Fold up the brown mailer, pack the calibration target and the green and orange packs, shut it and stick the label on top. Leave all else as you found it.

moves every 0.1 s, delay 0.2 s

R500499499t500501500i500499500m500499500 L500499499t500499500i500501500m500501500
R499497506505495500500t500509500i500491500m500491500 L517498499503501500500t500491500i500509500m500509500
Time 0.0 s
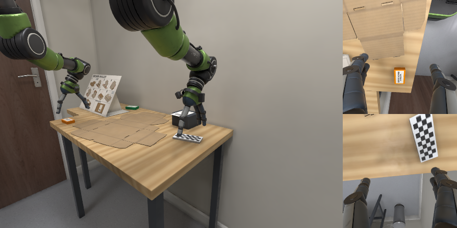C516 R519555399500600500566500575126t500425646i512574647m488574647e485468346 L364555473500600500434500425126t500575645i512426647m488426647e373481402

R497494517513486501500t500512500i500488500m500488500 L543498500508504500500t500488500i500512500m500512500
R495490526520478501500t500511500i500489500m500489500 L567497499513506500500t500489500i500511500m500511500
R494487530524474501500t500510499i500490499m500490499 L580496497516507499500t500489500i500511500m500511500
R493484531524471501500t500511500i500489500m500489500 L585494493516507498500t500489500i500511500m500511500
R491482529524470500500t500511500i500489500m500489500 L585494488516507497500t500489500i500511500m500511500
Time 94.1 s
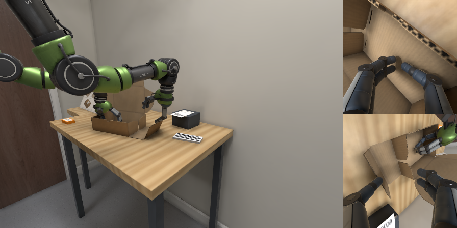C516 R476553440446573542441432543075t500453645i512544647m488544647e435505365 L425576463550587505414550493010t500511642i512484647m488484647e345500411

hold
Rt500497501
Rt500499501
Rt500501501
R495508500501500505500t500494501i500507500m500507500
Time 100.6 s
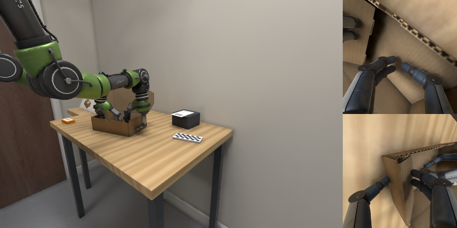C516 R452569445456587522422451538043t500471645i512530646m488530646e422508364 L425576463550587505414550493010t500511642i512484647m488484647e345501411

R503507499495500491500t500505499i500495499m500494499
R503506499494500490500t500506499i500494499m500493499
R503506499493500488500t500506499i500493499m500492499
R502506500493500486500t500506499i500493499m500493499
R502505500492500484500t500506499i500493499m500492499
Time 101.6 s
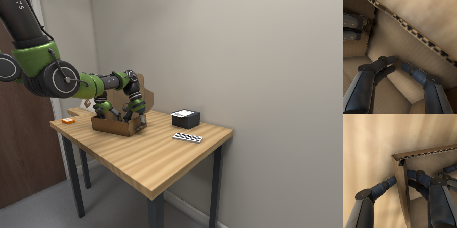C516 R454573444482598509412480543019t500486642i512521645m488521645e419508367 L425576463550587505414550493010t500511642i512484647m488484647e345500411

Rt500506498i500490498m500489497
Rt500508497i500489497m500488497
Rt500509497i500489497m500488497
Ri500488496m500487496
Rt500510496i500488496m500487496
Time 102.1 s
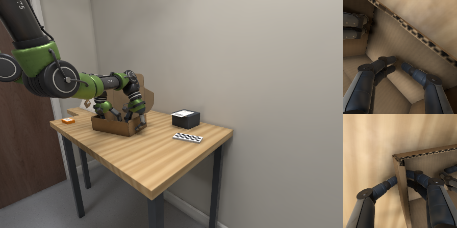C516 R454573444483598509412480543013t500488642i512517645m488518646e419508367 L425576463550587505414550493010t500511642i512484647m488484647e345501411

Rt500511496i500487496m500486496
Rt500512495m500486495
Rt500512495i500487496m500485495
Rt500513494i500486495m500485494
hold
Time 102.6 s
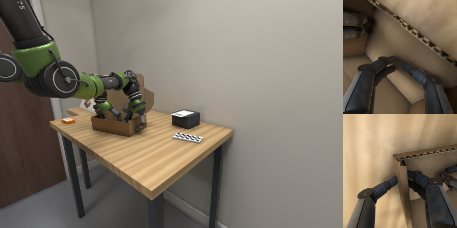C516 R454573444483598509412481543010t500489642i512515645m488516646e419508367 L425576463550587505414550493010t500511642i512484647m488484647e345501411

Rt500515493i500485494m500484494
hold
Rt500516492i500484493m500483493
hold
Rt500517492i500483493m500482493
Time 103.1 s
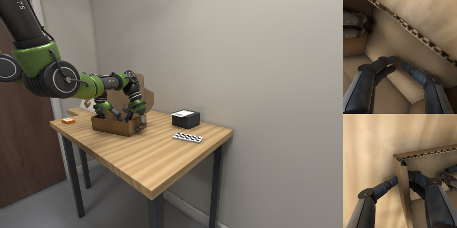C516 R454573444483598509412481543008t500490642i512514645m488515645e419508367 L425576463550587505414550493010t500511642i512484647m488484647e345501411

hold
hold
hold
L498508497
Rt500515493i500485494m500484493 L501498497
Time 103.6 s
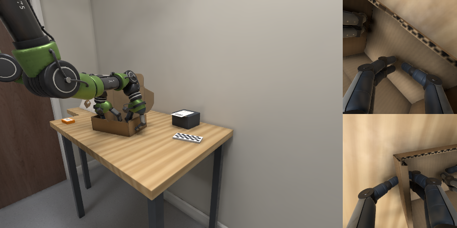C516 R454574444483598509412481543006t500490642i512513645m488514645e419508367 L425576463550587505414550493010t500511642i512484647m488484647e345501411

Ri500486494 L501485497
Rt500514494m500485494 L498474497t500516505i500504500m500504500
Rt500513494i500487494m500486494 L497466498499502498500t500498501i500505500m500505500
Rt500512495i500487495 L499460500499505493500t500487497
L503460503498510485500t500485497i500505500m500505500
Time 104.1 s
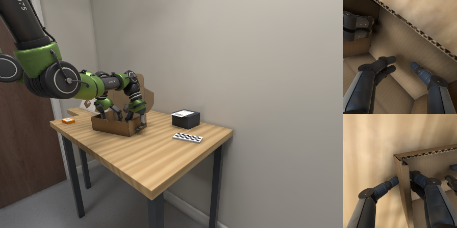C516 R454574444483598509412480543006t500491642i512513645m488514645e418509366 L425570462549587504413549493028t500531649i512486647m488486647e344501410

Ri500488495 L507466504498514479500t500489498i500505500m500505500
Rt500511495m500487495 L515475505497517475500i500505500m500505500
L524481505497518473500t500494500i500505500m500505500
L532488505497518473500t500494500i500504500m500504500
L536492503497517475500t500494500
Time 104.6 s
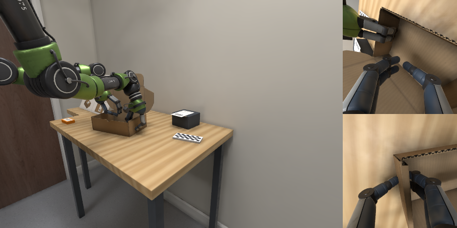C516 R454574444483598509412481543006t500490642i512513645m488514646e418508366 L430557463569572491429570505003t500513646i512493647m488493647e339503411

L539497499498514479500t500494500
Rt500510496i500489495m500488495 L538500495498510484500t500497499i500503499m500503499
L538503490499506489500t500489495i500509496m500509496
L537506487t500483490i500514493m500514493
L537508484t500479487i500517491m500517491
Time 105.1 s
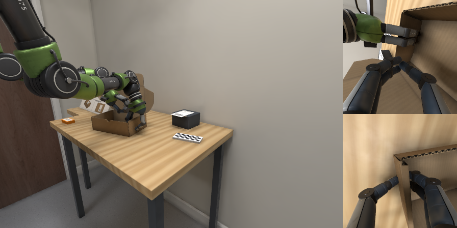C516 R454574444483598509412481543006t500490642i512513645m488514646e418508366 L444555463582551475451586514000t500507646i512496647m488496647e343500416

L535509484t500487493i500510495m500510495
L524512488t500494498i500505498m500505498
L510515493t500501500i500499500m500499500
L500516498t500502500i500498500m500498500
L494517500t500499499i500503498m500503498
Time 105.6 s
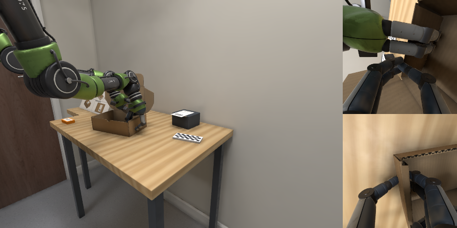C516 R454573444483598509412481543006t500490642i512513645m488514645e418508366 L458559458584548474454588515000t500503643i512498646m488498646e353493419

L492518501t500492495i500512494m500512494
L491519501i500515494m500515494
L490521501t500499500i500513495m500513495
L488523501t500503502i500511496m500510497
L488523500t500505503i500512496m500509497
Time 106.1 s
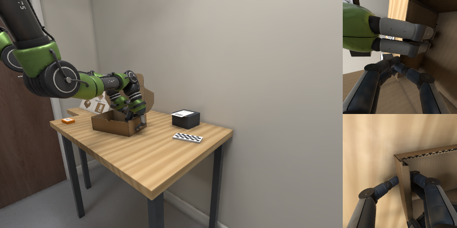C516 R454574444483598509412481543004t500491642i512511645m488512645e419508366 L456561459585546474456589515000t500497639i512491648m488493647e353492420

L488521500t500504503i500516495m500513496
L489519500i500519494
Rt500509497i500490496 L490518500t500502501i500521493m500518494
Li500522493
hold
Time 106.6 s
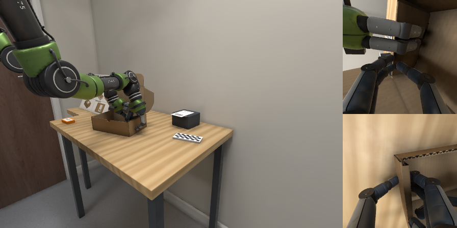C516 R454574444483598509412481543004t500491642i512512645m488513645e419508367 L453564460585545474457589515004t500501643i512479652m488481652e351493421

Rt500508498i500490496
Rt500507498i500491496m500490496
Rt500506498
Rt500505498i500492496m500491496
Rt500504499i500493497m500492497
hold
Rm500493497
Ri500494497
Rt500507498i500492497m500491497 L496511497
Rt500515493i500486494m500485493 L501502496
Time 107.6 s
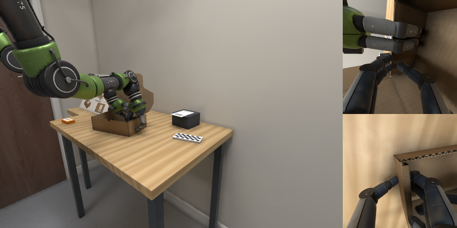C516 R454574444483598509412481543005t500490643i512512645m488513646e419508367 L453565461585545474457589515008t500503643i512476652m488479652e351493421

Rt500518491i500484492m500483492 L507491494
Rt500519490i500482491m500481491 L512480492
Rt500518491i500482492 L513473492
L503467494500498503500m500511496
L489463498500496503500i500506497m500504498
L464471502500491504500t500497500m500504498
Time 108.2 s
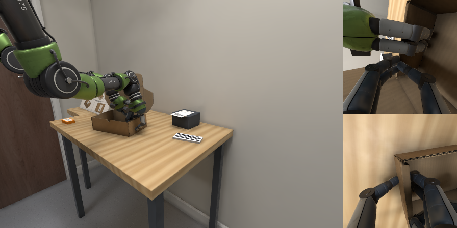C516 R455574444483598509412481543003t500491642i512511645m488512645e418508366 L456559459584548474454588514000t500504643i512496647m488497647e352494419

R499500498500501500500 L442482506500486505500t500497499
R500500494500506500500 L427492508500483505500t500503500i500497499m500497499
R502500489500512500500 L421497509500481506500t500516502i500485500m500485500
R503500485500517500500 L419498509500481506500t500520502i500480500m500480500
R504500484500519500500 L419499509500480506500t500521502i500479501m500479501
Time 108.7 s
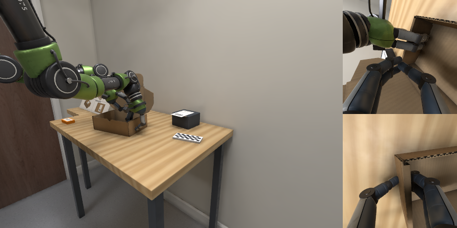C516 R455574444483598509413480546003t500491642i512511645m488512645e418509365 L440550461584553487447585507000t500505643i512495646m488495646e335505408

R505500483500519500500 L419499509499480506500
R505500483500519500500 L419500509499480506500t500507500i500492500m500492500
R505500483500519500500 L419499510499480507500
R505500483500520500500 L419499510500480507500
R505500483500520500500 L420499510500480507500
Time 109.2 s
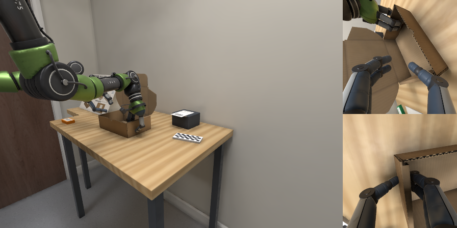C516 R457574438485598513427480566003t500491642i512511645m488512646e418510362 L408550464580560509441580491038t500528646i512473647m488473647e317512395

R504500484500519500500t500513494i500486494m500486494 L424500509500481507500
R503500488500514500500t500505498i500495498m500495498 L444500506500486505500
Rt500499500i500501500m500501500 L467500503
Rt500498500i500502500m500502500
Rt500497500i500503500m500503500
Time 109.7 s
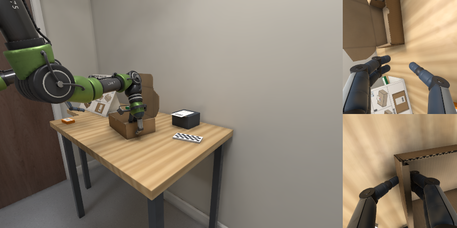C516 R458574432489598517445480581005t500491642i512512646m488513646e418510359 L380550468570566526438575476039t500529646i512472647m488472647e307513384

Rt500496500i500504500m500503500
Rt500488502i500510500m500509500
hold
Rt500491502i500507501m500506500
Rt500495502i500503501
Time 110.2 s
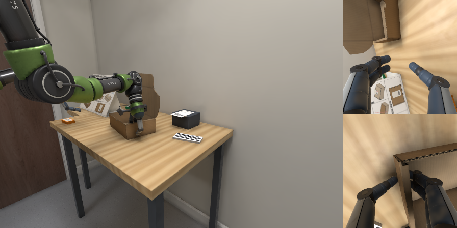C516 R459574432489598517447480582020t500483643i512519646m488520646e418510359 L378550468569567527438574475039t500529646i512472647m488472647e307513383

Rt500497501
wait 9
R500499498
R500499497
hold
hold
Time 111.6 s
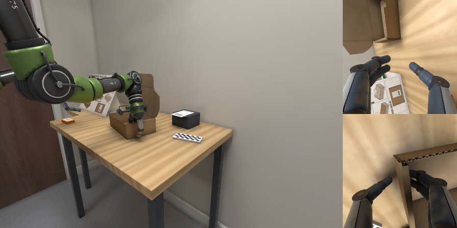C516 R459574432489598517447480582032t500475645i512524647m488524646e418510359 L378550468569567527438574475039t500529646i512472647m488472647e307513384

hold
R499481499504500494500 L508491498503511505500t500504500i500496500m500496500
R498463499508500489500 L517483496507521510500t500513500i500488500m500488500
R497448498511500484500 L525475494509530514500t500520500i500480500m500480500
R499444497512500483500t500496500i500504500m500504500 L527473492510533516500t500517500
R510448494510499487500 L528472492510535516500
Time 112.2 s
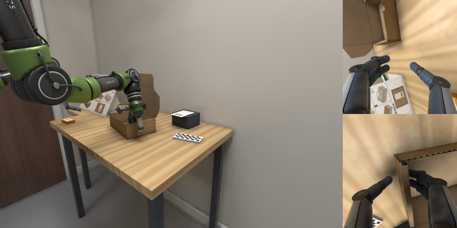C516 R459567431496598521445480581032t500475645i512524647m488524646e415511354 L381547468568570521431571486052t500536646i512466647m488466647e310513388

R524456490508497493500 L528472492510535516500
R544467484504495502500 L529472492510535517500t500502500
R560477479500493510500 L530472492511535517500i500499500m500499500
R571483476498492515500 L530472492511535517500
R574486475497490518500 L530472492511535516500
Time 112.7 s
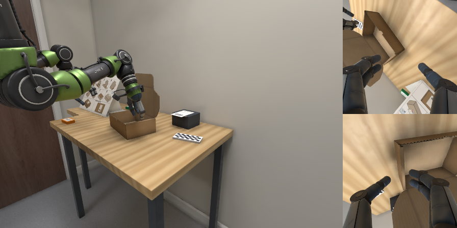C516 R467550428505594532440477577039t500471645i512528647m488527646e415512351 L392537464556583502421553531080t500549646i512452647m488452647e322510399

R567486478498489521500 L529472491510535516500
R557484484499487523500 L529472491510535516500
R544482492502485526500 L529472491511535516500
R533480499505483527500 L529472491511535516500
R526479503509483528500 L528472491511535516500
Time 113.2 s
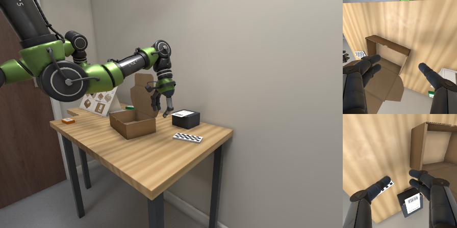C516 R491545422478593528438464570039t500471645i512528647m488527646e431508361 L403528462536593492434531568081t500550646i512452647m488452647e333507405

R522479505513482528500 L528472490511535517500
R521478505518483526500 L528472490511535516500
R520478505521483524500 L527473490510533516500
R520478505524484521500 L519480493507524511500
R518480506525486519500 L510488496
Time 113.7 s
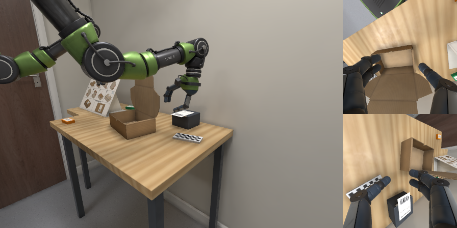C516 R502537423435571528445431546039t500471645i512528647m488527646e458493370 L415516458508600496474506596081t500550646i512452647m488452647e349500406

R513485504520491513500
hold
hold
hold
R499498499
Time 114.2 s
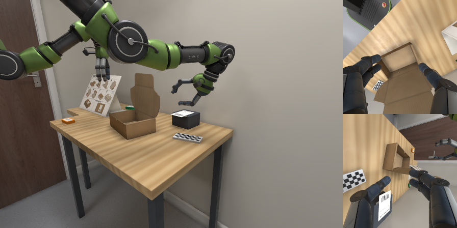C516 R508530425418547532457412518039t500471645i512528647m488527646e469484370 L419512457500600500490500600081t500550646i512452647m488452647e352498406

hold
B500500499
B502498492
B506494480
B510490465
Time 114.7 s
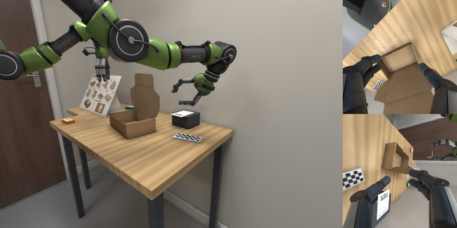C516 R509530424418547534457412518039t500471645i512528647m488527646e469484369 L420512457500600499491501600081t500550646i512452647m488452647e353498406

B513486452
B515482440
B517480432
B518479427
L498499499501500500500 B519478426
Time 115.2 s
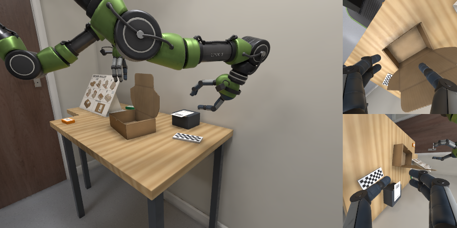C516 R532530396426547548461412526039t500471645i512528647m488527646e482484350 L450512445500600499510501600081t500550646i512452647m488452647e375498407

L497499500 B518478427
B517480432
B515483440
B513486450
B509489463
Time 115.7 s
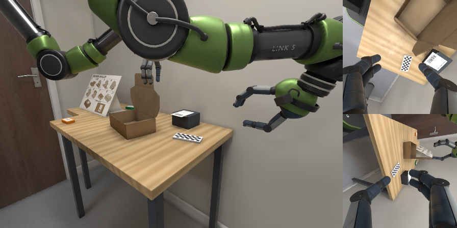C516 R553530351441547566469412535039t500471645i512528647m488527646e493484319 L487512419500600500535500594081t500550646i512452647m488452647e404498402

B506494477
hold
hold
hold
hold
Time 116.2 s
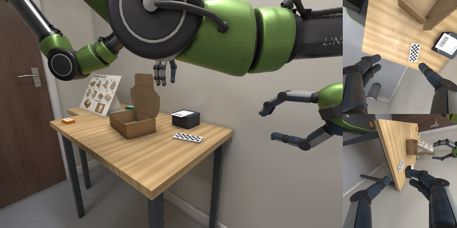C516 R556530337446547570471412537039t500471645i512528647m488527646e495485310 L496512410500600500542500591081t500550646i512452647m488452647e412498399

hold
hold
R499501500 L499501500
R498505501e501505500 L498506501e501506500
R497512501e501512500 L497513501e501513500
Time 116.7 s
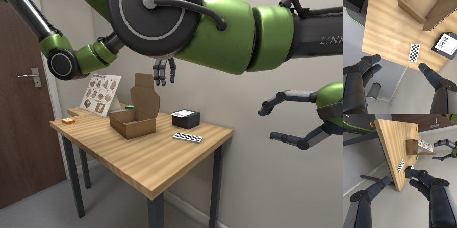C516 R557530337446547570472412537039t500471645i512528647m488527646e495484310 L496512410500600500542500591081t500550646i512452647m488452647e412498399

R497519501e502520500 L498520501e501521500
R498526500e502524500 L499527500e501525500
R499533500e503525500 L499533500e499528500
R499533500e503526500 L499533500e499529500
R498530500e502526500 L498531500e500529500
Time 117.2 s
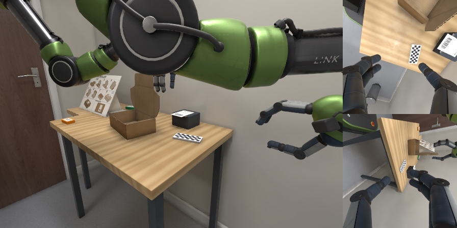C516 R556539337446547570471412537039t500471645i512528647m488527646e495492310 L496521410500600500542500591081t500550646i512452647m488452647e412506399

R498527501e502527500 L498528501e501528500
R498527501e502527500 L498528501e501528500
R499526501e502527500 L498527501e502528500
R499528500e502527500 L499529500e501528500
R499527500e502527500 L499527500e502528500
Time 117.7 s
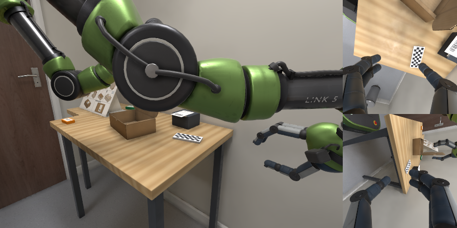C516 R556551338446547570471412537039t500471645i512528647m488527646e495503310 L495533410500600500542500591081t500550646i512452647m488452647e412517399

R498527500e502527500 L499527500e502528500
R498527500e502527500 L498528500e501528500
R498527500e502527500 L498527500e501528500
R499527500e502527500 L498527500e501528500
R499528500e502527500 L499528500e502528500
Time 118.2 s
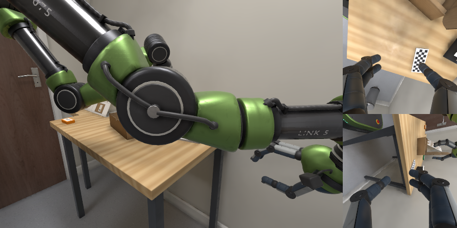C516 R556562337446547570471412537039t500471645i512528647m488527646e495514310 L495544410500600500542500591081t500550646i512452647m488452647e412529399

R499527500e502527500 L499528500e502528500
R499525500e502527500 L499526500e502527500
R498520500e501527500 L499521500e504526500
R498514500e501520500 L499514501e504519500
hold
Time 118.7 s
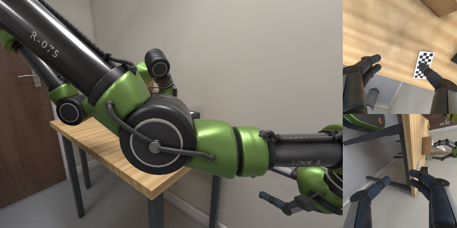C516 R556573337446547570471412537039t500471645i512528647m488527646e495525310 L495555410500600500542500591081t500550646i512452647m488452647e412540399

hold
L498501500
hold
hold
hold
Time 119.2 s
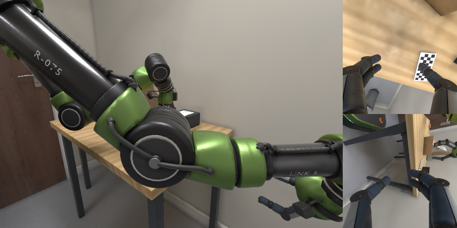C516 R556575337446547570471412537039t500471645i512528647m488527646e495529310 L495557410500600500542500591081t500550646i512452647m488452647e412543399

R499499501 L515507512t500498500i500502500m500502500
L531514524t500496500i500505500m500505500
L545520534
L549523537t500496500i500504500m500504500
L547524536t500494500i500505500m500504500
L542526532t500498500i500501500m500501500
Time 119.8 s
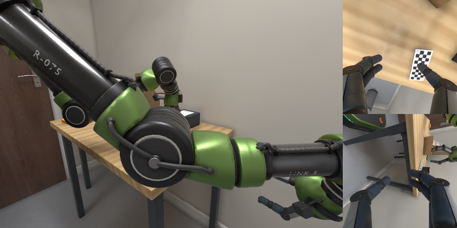C516 R556575337446547570471412537039t500471645i512528647m488527646e495529310 L503560416499600500542500591075t500547646i512455647m488455647e417540401

L529531522t500494500i500505500m500505500
L516535513t500501500i500499500m500499500
L506533505m500499500
L501526502
L499516501
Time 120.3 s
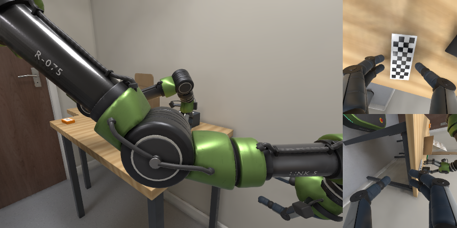C516 R556575338446547570471412537039t500471645i512528647m488527646e495529310 L518571427499600500542500591065t500541646i512459647m488459647e426532406

hold
hold
Lt500496500i500504500m500504500
Lt500489500i500511500m500512500
Lt500489499i500508500m500508500
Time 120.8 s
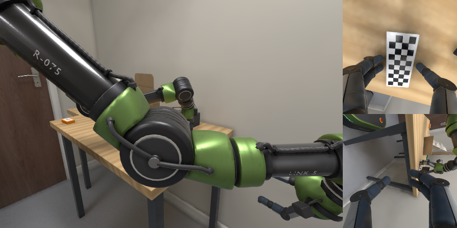C516 R556575337446547570471412537039t500471645i512528647m488527646e495529310 L519577428500600500542500591069t500544646i512457646m488457647e425533407

Lt500479496i500517498m500517498
L497503500t500470491i500524495m500524495
L498498501t500474492i500524495
L498491501t500474492i500526495m500525495
L498476501t500476493i500525495
